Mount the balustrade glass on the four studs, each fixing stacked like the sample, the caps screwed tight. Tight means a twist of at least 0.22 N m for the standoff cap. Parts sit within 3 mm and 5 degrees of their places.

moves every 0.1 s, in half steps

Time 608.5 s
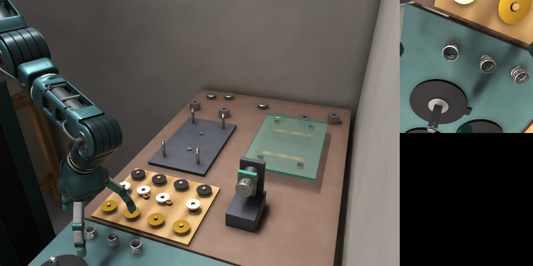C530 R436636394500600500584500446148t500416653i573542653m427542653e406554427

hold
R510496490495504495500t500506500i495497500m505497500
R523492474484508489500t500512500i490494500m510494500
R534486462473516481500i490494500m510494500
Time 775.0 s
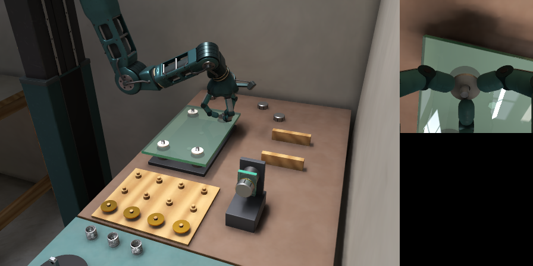C530 R513641514500600500435500424027t500477635i519511636m481511636e442604520

R500498500500506500500t500498500i502501500m498501500
R500484500t500497500i503502500m498501500
R498468498t500496500i504502500m495503500
R489458482500504500500t500491502i508505501m491505501
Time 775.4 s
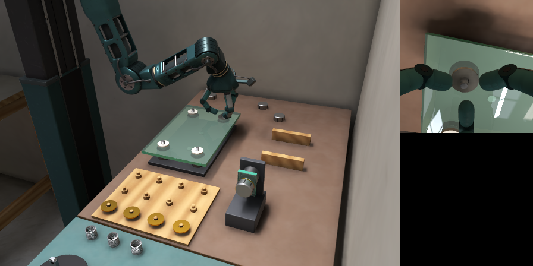C530 R512636514501600500433500426035t500474636i522513636m478513636e442604519

R477458461500510500500t500491504i509505503m491505503
R461470436500516500500i507504503m493504503
R448482417500522502500
R444490410500524502500t500499501
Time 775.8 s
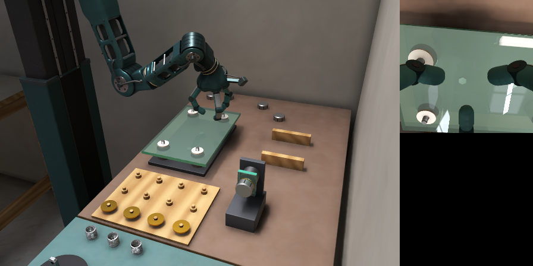C530 R503630499501600500424501436052t500465639i530517639m470517639e440604516

R446496408500526502500
R446500408500526500500
R444502408500526500500
R444502408498526502500
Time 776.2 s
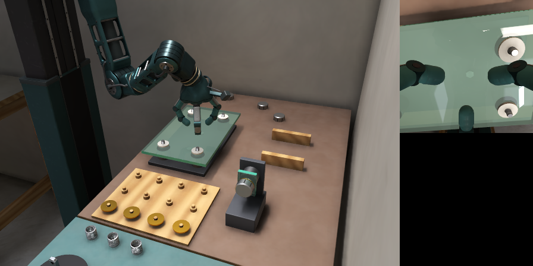C530 R491630478501600501412501452053t500465640i530517639m470517639e435605512

R444504406498526502500
R444506406500526502500
R446506408500524502500
R446508408498522502500
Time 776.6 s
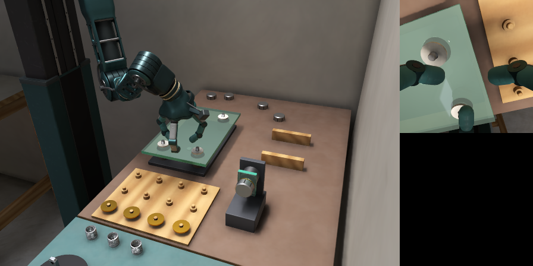C530 R479631458500600501405501470053t500465640i530517639m470517639e433604504

R444510408498520502500
R444510408498520500500
R446510408498520500500
R446514410498518502500
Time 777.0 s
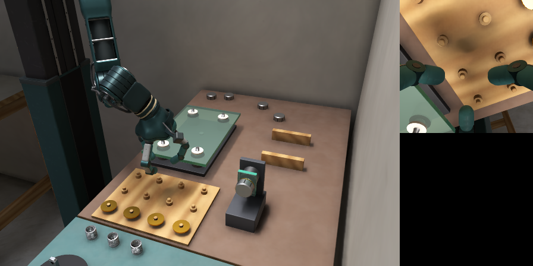C530 R466634437501600500401501485053t500465640i530517639m470517639e430601495

R446516410500516502500
R450518417500514500500
R457518427498510500500
R465520438498508502500
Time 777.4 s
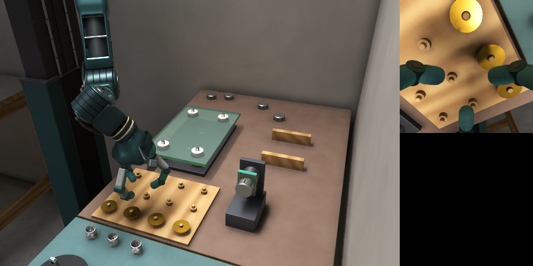C530 R455638420500600501400500494053t500465640i530517639m470517639e427595483

R470520452498508502500
R480520468
R487520481
R496512491
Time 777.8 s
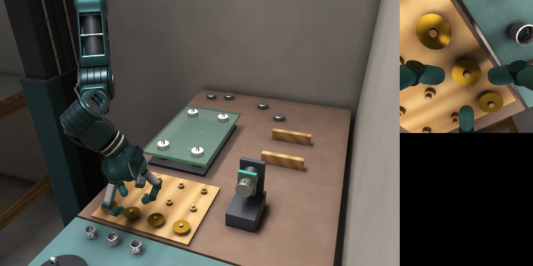C530 R451643413500600500400500497053t500465640i530517639m470517639e426592478

hold
hold
hold
R500520502t500503497i497499497m503498497
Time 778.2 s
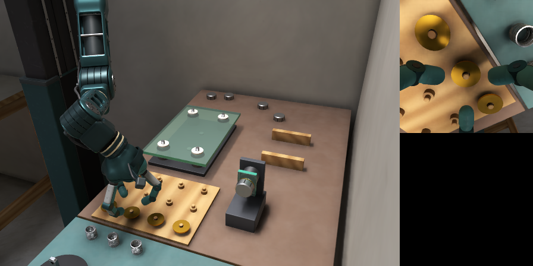C530 R451643413500600500400500497053t500465640i530517639m470517639e426592478

R500538502t500506497i496497497m505497497
R500536502t500505497
R502524500i496498499m504498499
R502514500i495497500m505497500
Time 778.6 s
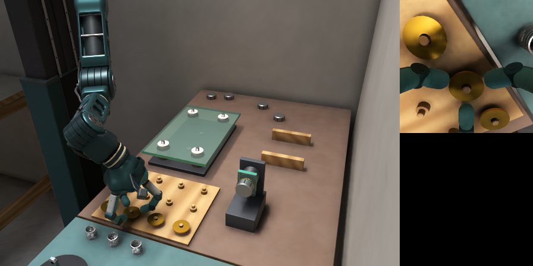C530 R451650413500600500400500497042t500471636i525515636m475514637e426593479

R500506502
R500502502t500501500i496497500m504497500
R500502500t500506500i495497500m505497500
Rt500505500i499500500m501500500
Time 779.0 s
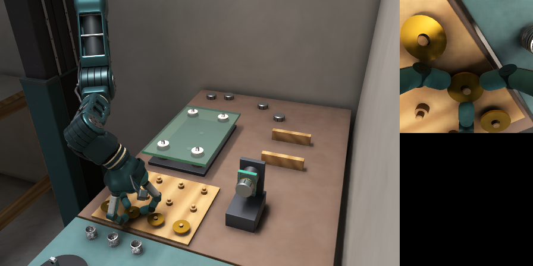C530 R451651414500600500400500497033t500474636i521512637m479512637e426593479

Rt500505500
Rt500500499i497499498m503498498
Rt500501498i494497497m506497497
R500498500i493496497m507496497
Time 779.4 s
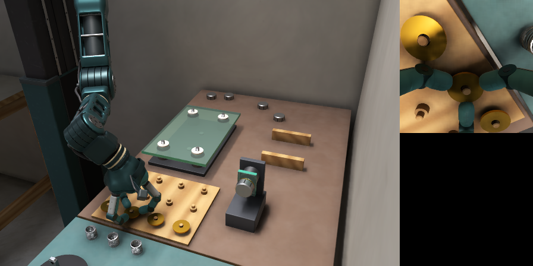C530 R451650414500600500400500497032t500474636i521512636m479512636e426593479

R500482500t500502499i494497498
R503464507500502500500m505497497
R509458528500504500500
R514460554500504500500
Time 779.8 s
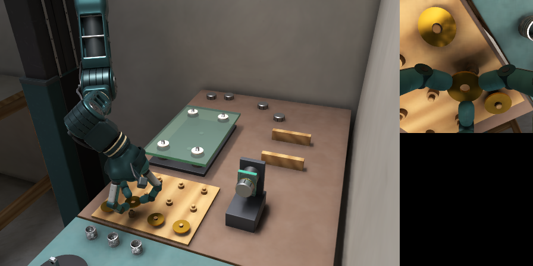C530 R453643418500600500400500499032t500474636i521512637m480512637e426594481

R517462574500504500500
R519462585500506500500
R520464589502508500500
R522466590502506500500
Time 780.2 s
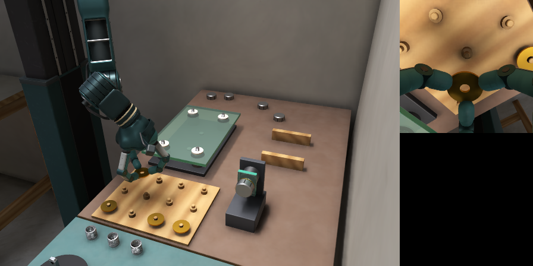C530 R457635436500600499400500503032t500474636i521512637m480512636e426601495

R522468590500504500500
R522470590500504500500
R522472588
R521474585
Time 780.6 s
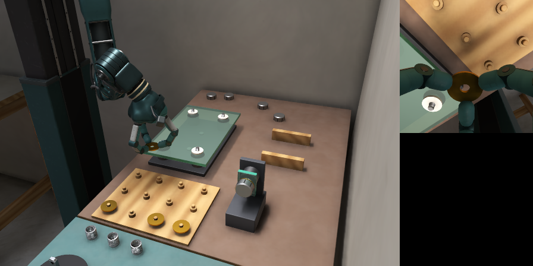C530 R462628456500600499400500505032t500474636i521512637m480512636e426606509

R518476579502496500500
R517482570502494500500
R514488557502494498500
R512492547502494498500
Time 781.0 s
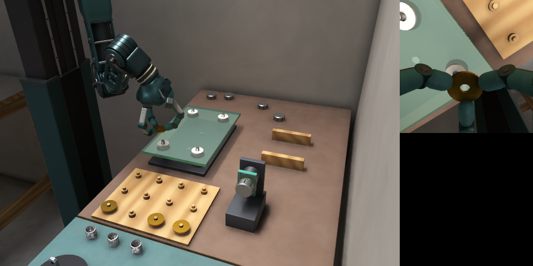C530 R465625471500600499400500501032t500474636i521512637m480512636e424607518

R508498534
R506502523500498500500
R504502511500498500500
hold
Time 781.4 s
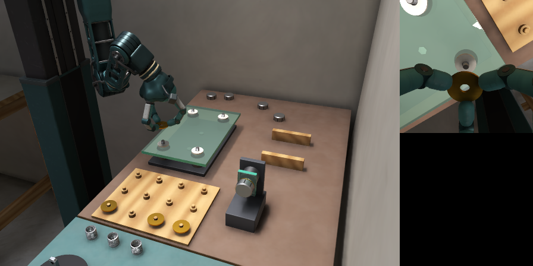C530 R466625475500600499400500500032t500474636i521512637m480512636e423607521

R500500500
hold
R500508500
R498542500500500498500
R498572502499500496500
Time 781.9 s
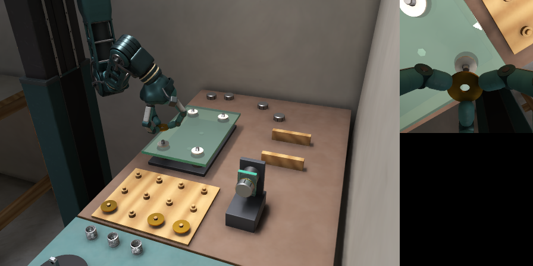C530 R466629475501600500400501500032t500474636i521512637m480512636e421607523

R498558502
R498528500
R500512498
R500510500
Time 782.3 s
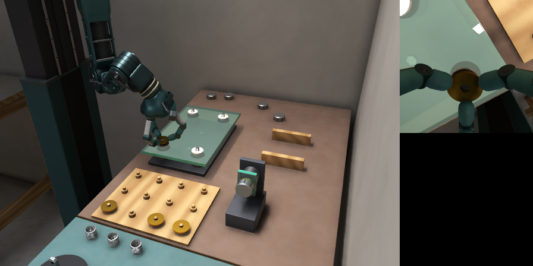C530 R466637475502600499400502500032t500474636i521512637m480512636e419608528

R500510500
R500510500
R500508500
R500506500
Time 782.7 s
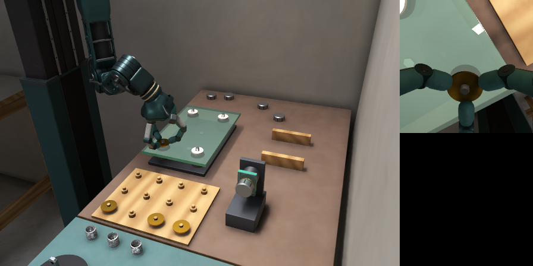C530 R466640475502600499400502500032t500474636i521512637m480512636e418608529

R500504500
hold
hold
R500502500500502500500t500501499i497498498m502499499
R500502500500504500500t500501500i499500500m501500500
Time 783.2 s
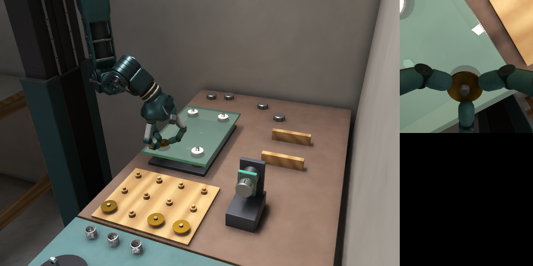C530 R466640475502600499400502501032t500474636i521512637m480512636e418607530

R500502500500506500500t500499500i501500500m499500500
R500500500500506500500t500498500i502501500m498501500
R500488500t500497500i502501500m498501500
R498474498t500496500i503502500m497502500
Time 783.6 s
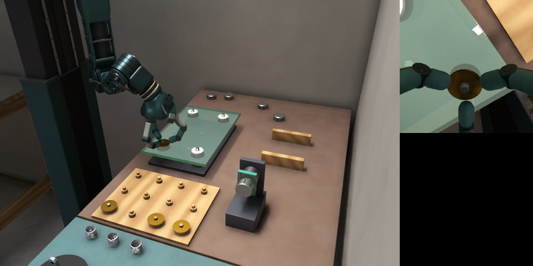C530 R466638475502600499400502504036t500472636i522513637m478513636e418607530

R491470482500504500500t500493503i508505503m492505503
R480474464500508500500
R468486441502512500500
R461498424502514502500
